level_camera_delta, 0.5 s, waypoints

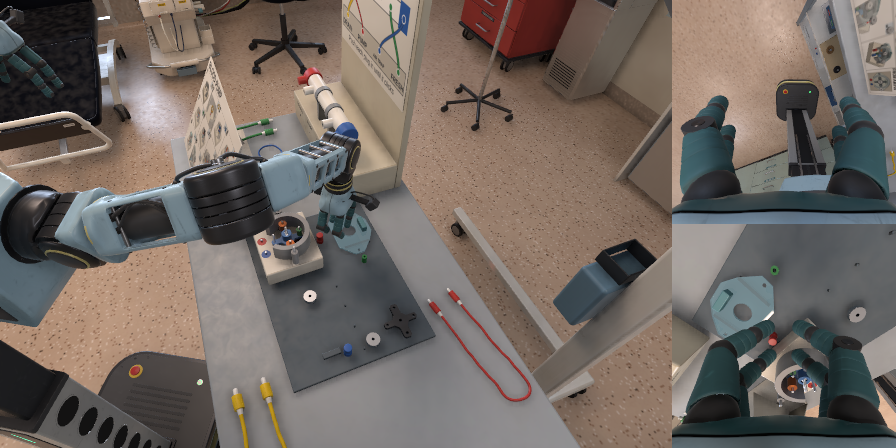R 0 718 577, -2 100 0, -41 0 -91, 18, tips 19 -17 131, 19 17 131, -19 17 131, -19 -17 131. L -694 492 802, 0 100 0, 99 0 -16, 112, tips 19 66 131, 19 -66 131, -19 -66 131, -19 66 131. Base. Camera 848, 0 78 63, 100 0 0

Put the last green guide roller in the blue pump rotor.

R561544471499578499501t500500500i500501500m500501501r500500501 L500500500500500500500 B500500500
